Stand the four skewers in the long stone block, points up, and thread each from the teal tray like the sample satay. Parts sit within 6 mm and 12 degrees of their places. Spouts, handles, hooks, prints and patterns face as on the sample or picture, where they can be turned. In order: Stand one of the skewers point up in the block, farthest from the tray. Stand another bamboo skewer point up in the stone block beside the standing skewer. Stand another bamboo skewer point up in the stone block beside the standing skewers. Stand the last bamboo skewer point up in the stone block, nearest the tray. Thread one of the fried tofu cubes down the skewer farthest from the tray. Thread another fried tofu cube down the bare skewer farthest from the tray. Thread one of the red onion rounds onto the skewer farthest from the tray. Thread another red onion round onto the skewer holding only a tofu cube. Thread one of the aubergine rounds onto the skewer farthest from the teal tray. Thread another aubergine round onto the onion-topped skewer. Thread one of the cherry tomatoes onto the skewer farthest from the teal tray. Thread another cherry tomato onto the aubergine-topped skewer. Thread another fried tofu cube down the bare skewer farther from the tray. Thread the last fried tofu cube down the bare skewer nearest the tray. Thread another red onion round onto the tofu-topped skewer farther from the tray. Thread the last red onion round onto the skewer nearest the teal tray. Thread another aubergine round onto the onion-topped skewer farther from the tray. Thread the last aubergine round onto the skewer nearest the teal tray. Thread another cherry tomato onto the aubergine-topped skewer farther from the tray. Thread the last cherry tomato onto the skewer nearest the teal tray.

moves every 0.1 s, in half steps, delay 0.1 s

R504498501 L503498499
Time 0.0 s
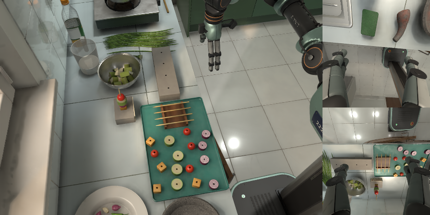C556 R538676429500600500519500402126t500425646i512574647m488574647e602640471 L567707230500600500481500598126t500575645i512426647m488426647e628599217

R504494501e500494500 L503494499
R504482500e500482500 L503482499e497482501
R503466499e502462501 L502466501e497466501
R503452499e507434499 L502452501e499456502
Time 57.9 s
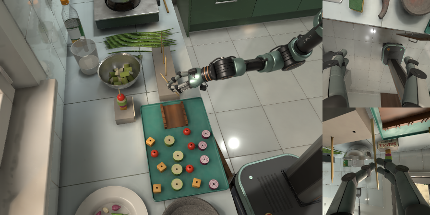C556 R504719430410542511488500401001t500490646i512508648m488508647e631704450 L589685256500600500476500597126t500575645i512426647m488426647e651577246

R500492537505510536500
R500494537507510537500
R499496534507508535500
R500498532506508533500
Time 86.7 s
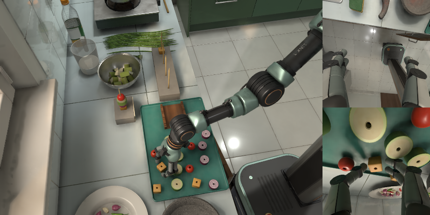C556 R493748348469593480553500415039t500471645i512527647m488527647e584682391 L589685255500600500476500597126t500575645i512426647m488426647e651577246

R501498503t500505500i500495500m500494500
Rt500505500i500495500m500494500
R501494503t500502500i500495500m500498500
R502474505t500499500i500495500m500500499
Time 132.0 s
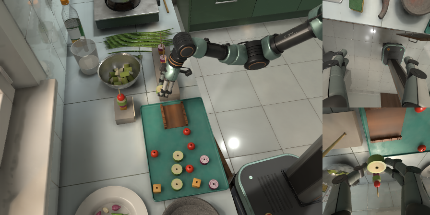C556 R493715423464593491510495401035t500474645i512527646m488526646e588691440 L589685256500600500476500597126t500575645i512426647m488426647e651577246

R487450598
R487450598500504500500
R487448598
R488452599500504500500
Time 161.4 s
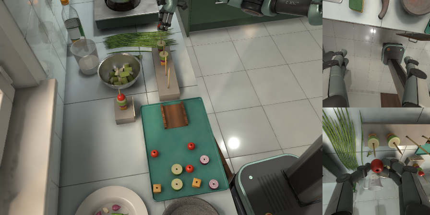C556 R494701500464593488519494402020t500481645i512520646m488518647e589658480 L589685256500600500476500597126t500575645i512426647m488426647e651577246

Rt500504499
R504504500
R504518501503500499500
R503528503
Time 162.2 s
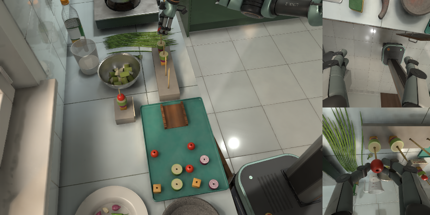C556 R494707501464593488520495402021t500481645i512520646m488518646e589660479 L589685256500600500476500597126t500575645i512426647m488426647e651577246

R503534503t500505498i500496499
R504540501t500506498
R504546501m500496499
R504548501
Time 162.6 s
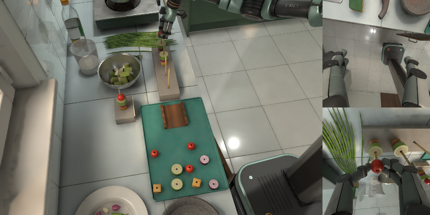C556 R494714502464593488520495402020t500482645i512520646m488518646e589662478 L589685256500600500476500597126t500575645i512426647m488426647e651577246

R503540499t500505499
R503530499
hold
hold
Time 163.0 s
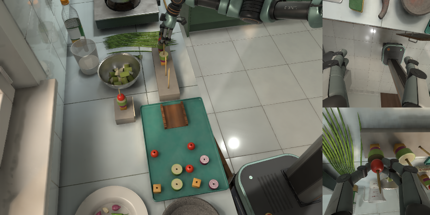C556 R494723502464593488519495402020t500482645i512520646m488518646e588664475 L589685256500600500476500597126t500575645i512426647m488426647e651577246

hold
hold
hold
Rt500503499i500498500m500498500
R503500499t500501500i500499500m500499500
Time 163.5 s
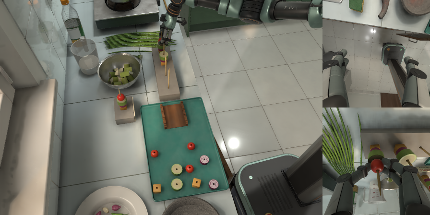C556 R495723502465593488519495402020t500482645i512520646m488518646e588664475 L589685256500600500476500597126t500575645i512426647m488426647e651577246

Rt500499500i500501500m500501500
R504500501t500497500i500503500m500503500
Rt500496500i500504500m500504500
R504494500t500492500i500507500m500507500
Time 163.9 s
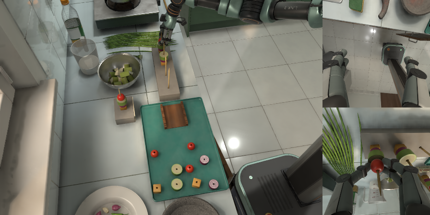C556 R495723502465593488519495402023t500480646i512521646m488520647e588664475 L589685256500600500476500597126t500575645i512426647m488426647e651577246

R508474501i500508501
R514446503i500504501
R516416502i500499501
R516400498i500498500
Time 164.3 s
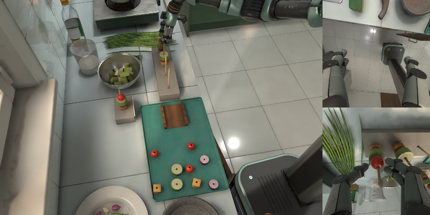C556 R496718502465593489519495402037t500473646i512529647m488526647e590663478 L589685256500600500476500597126t500575645i512426647m488426647e651577246

R517412483
R517436464500498500500
R517472436500496500500
R521504411500496500500
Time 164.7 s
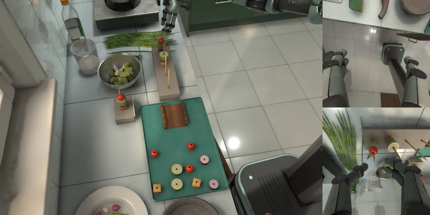C556 R499700499465593489520496402037t500472646i512527647m488526647e596658485 L589685256500600500476500597126t500575645i512426647m488426647e651577246

R524522398500494500500
R525526394498494499500
R523528395498494499500
R523528395500494500500
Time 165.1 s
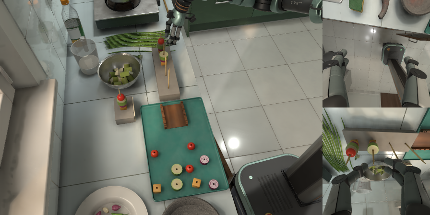C556 R504704475465593488524496403037t500472646i512527647m488526647e603663487 L589685256500600500476500597126t500575645i512426647m488426647e651577246

R523528395499494502500
R523528395497492501500
R522528397498490499500
R523528395498488499500
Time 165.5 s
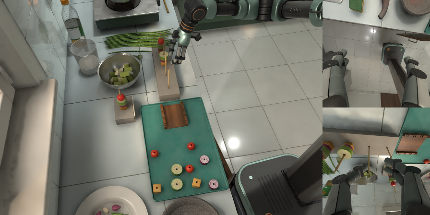C556 R508710455465593486528496404037t500472646i512527647m488526647e604671482 L589685256500600500476500597126t500575645i512426647m488426647e651577246

R522526397500484500500
R521526399500482500500
R522526397500480500500
R522528397500478500500
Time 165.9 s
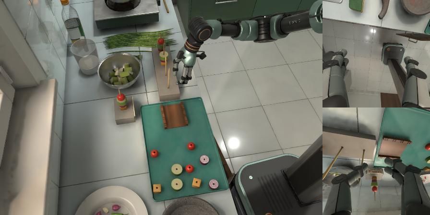C556 R513717429468593481540496408037t500472646i512527647m488526647e603690462 L589685256500600500476500597126t500575645i512426647m488426647e651577246

R522528397498476499500
R520528396498474499500
R520528396500472500500
R522528397500472500500
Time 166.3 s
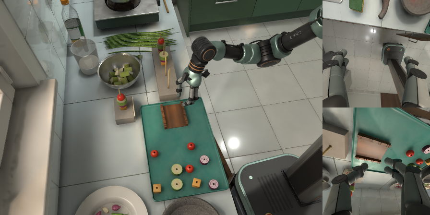C556 R517724406472593475557495418037t500472646i512527647m488526647e604700439 L589685256500600500476500597126t500575645i512426647m488426647e651577246

R522528397500470500500
R521528400500470500500
R520534402500472500500
R519540411498476499500
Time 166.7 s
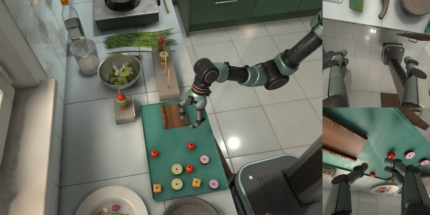C556 R521730386478593470572495431037t500472646i512527647m488526647e606703422 L589685256500600500476500597126t500575645i512426647m488426647e651577246

R514542439498484499500
R508540469500490500500
R504526489
hold
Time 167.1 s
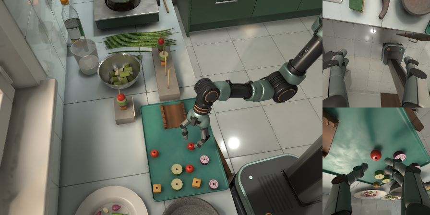C556 R524740371483593468581495442037t500472646i512527647m488526647e609703409 L589685255500600500476500597126t500575645i512426647m488426647e651577246

hold
hold
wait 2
R500498504
R500498506
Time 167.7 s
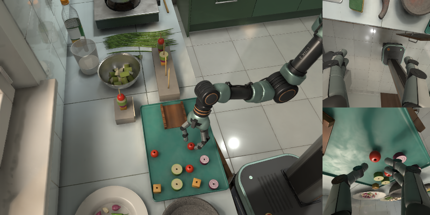C556 R524740371482593467581495441037t500472646i512527647m488526647e609703409 L589685255500600500476500597126t500575645i512426647m488426647e651577246

hold
hold
hold
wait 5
R502514501
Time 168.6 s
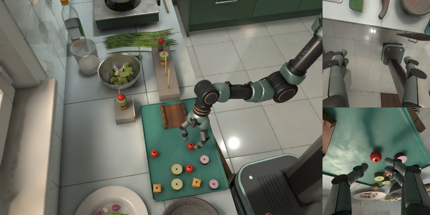C556 R524740371482593467581495441037t500472646i512527647m488526647e609703409 L589685256500600500476500597126t500575645i512426647m488426647e651577246

R502532501
R502538501
R501534503
R501520503499500502500
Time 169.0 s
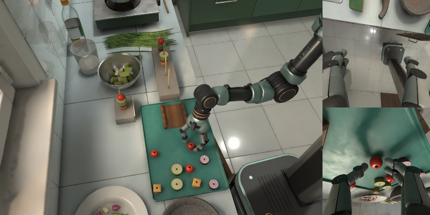C556 R524747371482593467581495441037t500472646i512527647m488526647e610704410 L589685255500600500476500597126t500575645i512426647m488426647e651577246

hold
hold
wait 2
Rt500506500i500495500m500494500
R500498500
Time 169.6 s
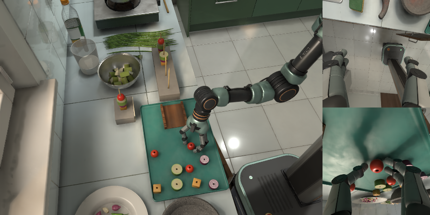C556 R524749371482593467581495441037t500473646i512527647m488526647e611704410 L589685255500600500476500597126t500575645i512426647m488426647e651577246

Rt500506500i500495500
Rt500506500i500495500m500494500
Rt500506500i500495500m500494500
R501494503t500506500i500495500m500494500
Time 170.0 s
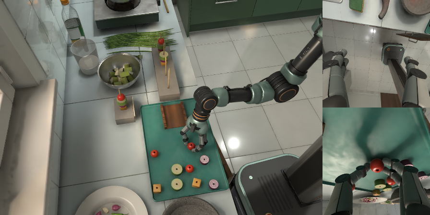C556 R523748371482593467581495441024t500480646i512521647m488519647e611704410 L589685255500600500476500597126t500575645i512426647m488426647e651577246

R503474503t500503499i500498499m500498499
R501450509t500506497i500496498m500496498
R494432532500502500500t500507497i500495498m500495498
R488426558498506499500t500508497i500494498m500494498
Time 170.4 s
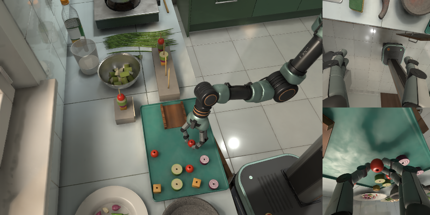C556 R523739373482593467580495441021t500482646i512520646m488518647e609704412 L589685255500600500476500597126t500575645i512426647m488426647e651577246

R483428579498510499500t500507498
R481436589500512500500
R481438596500512500500
R480440593500512500500
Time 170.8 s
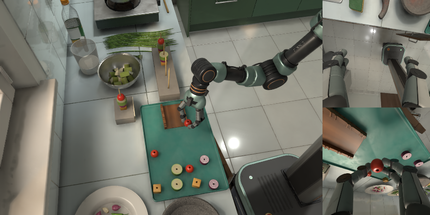C556 R519727389479593469576495435020t500482646i512520646m488518647e604702424 L589685256500600500476500597126t500575645i512426647m488426647e651577246

R481440591500512500500
R481438591500512500500
R481440591500510500500
R481442591500510500500
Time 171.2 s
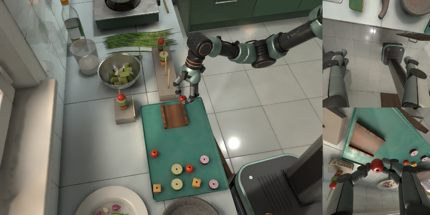C556 R515714409477593471570495429020t500482646i512520646m488518647e597695446 L589685256500600500476500597126t500575645i512426647m488426647e651577246

R481446596500512500500
R481452596500512500500
R479460600500512500500
R479472601500514500500
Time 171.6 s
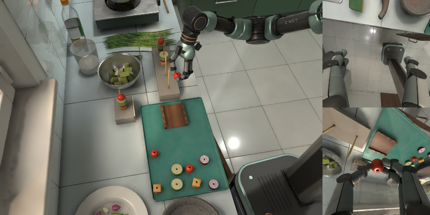C556 R510703430474593473563495423020t500482646i512520646m488518647e594682465 L589685256500600500476500597126t500575645i512426647m488426647e651577246

R477482605500514500500
R477492605500514500500
R479498606500514500500
R478500610501514503500
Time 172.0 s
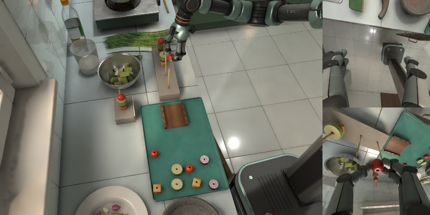C556 R504700453472593475555494417020t500482646i512520646m488518647e596671477 L589685256500600500476500597126t500575645i512426647m488426647e651577246

R477500605501514503500
R479498601500514500500
R484498582500510500500
R490500556502508501500
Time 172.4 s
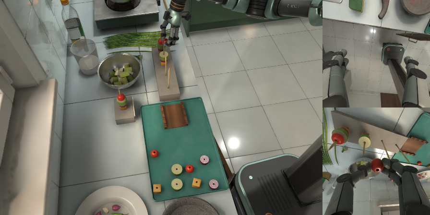C556 R499700476470593477546494412019t500482646i512520646m488517646e595664481 L589685256500600500476500597126t500575645i512426647m488426647e651577246

R497500529
hold
hold
hold
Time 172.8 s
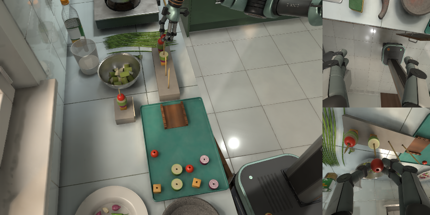C556 R498700482469593479544494410019t500482646i512520646m488517646e593662481 L589685256500600500476500597126t500575645i512426647m488426647e651577246

hold
hold
hold
R503496497
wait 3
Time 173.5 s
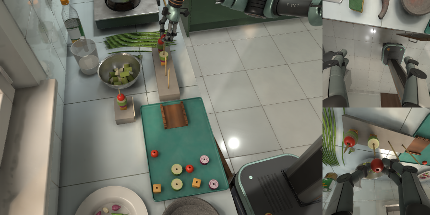C556 R498700481469593479544495410019t500482646i512520646m488517646e593662481 L589685256500600500476500597126t500575645i512426647m488426647e651577246

R503498499
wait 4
R502512501503500499500
R499526502503500497500
R499532502501500496500
R499530502
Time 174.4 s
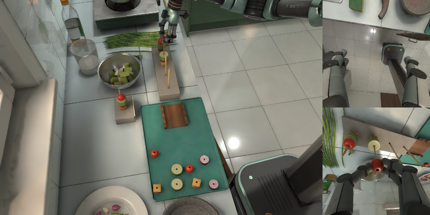C556 R497705482471594480544495410019t500482646i512520646m488517646e592664479 L589685256500600500476500597126t500575645i512426647m488426647e651577246

R499530502
R499530502
R501532503
R500534500
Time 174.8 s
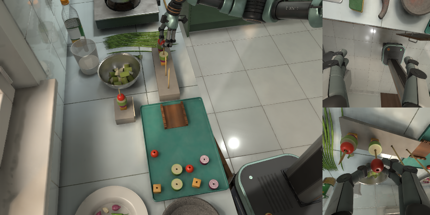C556 R497711482471594480544495410019t500482646i512520646m488517646e591666477 L589685256500600500476500597126t500575645i512426647m488426647e651577246

R502542501
R502546501
R502544501
R502534501
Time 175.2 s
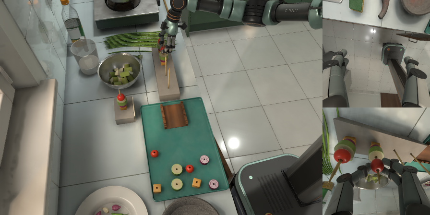C556 R497721482471594480544495410019t500482646i512520646m488517646e591669475 L589685256500600500476500597126t500575645i512426647m488426647e651577246

R502518501
hold
R503502499
hold
hold
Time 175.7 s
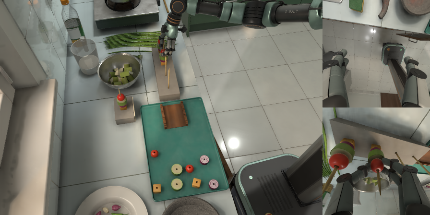C556 R497723482471594480544495410019t500482645i512520646m488517646e591670474 L589685256500600500476500597126t500575645i512426647m488426647e651577246

R502500501t500505498i500497500m500497499
R502496501t500502500i500499500m500499500
Rt500499500i500501500m500501500
Rt500498500i500502500m500502500
R503496499t500496500i500503500m500503500
R503492499t500496500i500504500m500504500
R507472503t500491500i500508500m500508500
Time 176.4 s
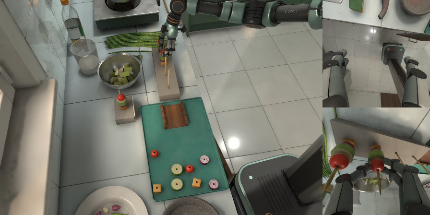C556 R497723482471594480544495410025t500479646i512523646m488520647e591670474 L589685256500600500476500597126t500575645i512426647m488426647e651577246

R511448504i500505500
R514420508i500502500
R514404503
R507410488500502500500
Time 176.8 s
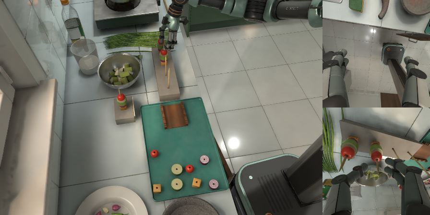C556 R499707484470594481544495410039t500471646i512528646m488527647e593664480 L589685256500600500476500597126t500575645i512426647m488426647e651577246

R499434465500504500500m500501500
R487468436500506500500
R477498413500508500500
R471516400501510503500
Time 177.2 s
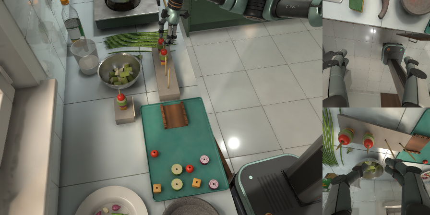C556 R497699474470594482540495409039t500471646i512527646m488527647e592664479 L589685256500600500476500597126t500575645i512426647m488426647e651577246

R472520398501512503500
R473520394499512502500
R475518397500512500500
R475522397502512501500
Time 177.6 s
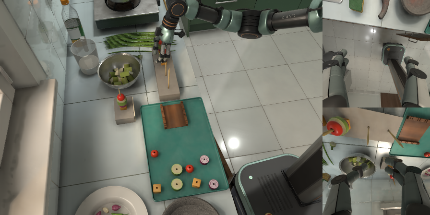C556 R489704449468593486531496405039t500471646i512527646m488528647e583676460 L589685256500600500476500597126t500575645i512426647m488426647e651577246

R475524395501512503500
R482526396501510503500
R486528395502510501500
R491528399500512500500
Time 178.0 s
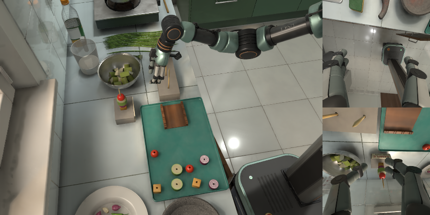C556 R484711426466593490523498403039t500471646i512527646m488528647e579682440 L589685256500600500476500597126t500575645i512426647m488426647e651577246

R493530398499512502500
R498534398501512503500
R503536396502512501500
R507538397502512501500
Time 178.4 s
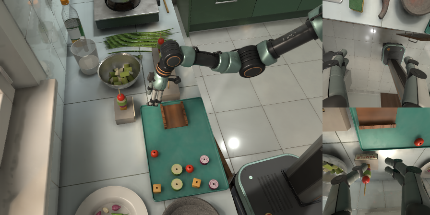C556 R483718403464593493514498401039t500471646i512527646m488528647e579686421 L589685256500600500476500597126t500575645i512426647m488426647e651577246

R509538398501512503500
R511538399499512502500
R512538401500512500500
R512540399502512501500
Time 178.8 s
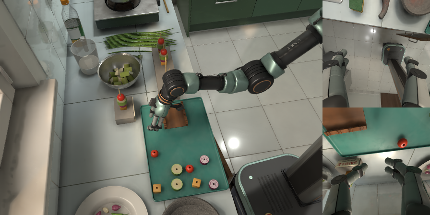C556 R485726383463593497506499400039t500471646i512527646m488528647e582686408 L589685256500600500476500597126t500575645i512426647m488426647e651577246

R512536406501512503500
R512530423499508502500
R506520447500506500500
R504510474
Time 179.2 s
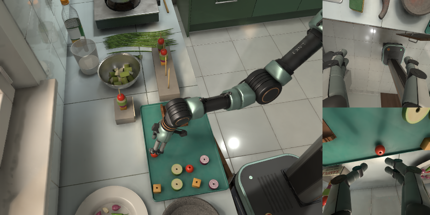C556 R487734363463593501498500400039t500471646i512527646m488528647e583681392 L589685255500600500476500597126t500575645i512426647m488426647e651577246

hold
hold
hold
hold
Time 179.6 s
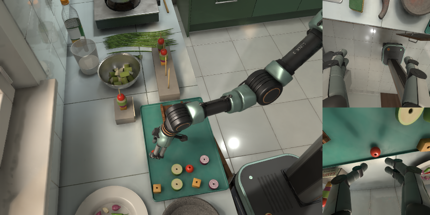C556 R487734362463593501498500400039t500471646i512527646m488528647e583681392 L589685256500600500476500597126t500575645i512426647m488426647e651577246

hold
R500498504
R500498506
hold
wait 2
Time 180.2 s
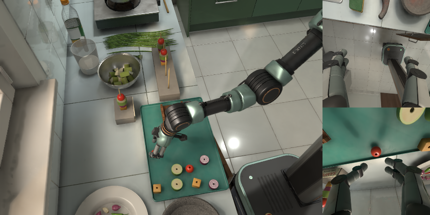C556 R487735363463593501498500400039t500471646i512527646m488528647e582681392 L589685255500600500476500597126t500575645i512426647m488426647e651577246

B501504500
R503498503 B502514499
B505529497
B508543496
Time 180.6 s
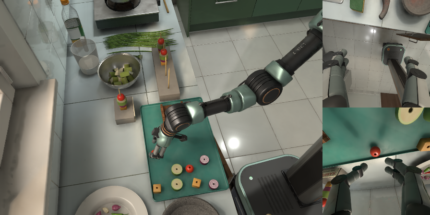C556 R487735362463593500498500400039t500471646i512527646m488528647e583681390 L589685254500600500476500597126t500575645i512426647m488426647e651577243

B509553496
B509556496
B510554496
B509548497
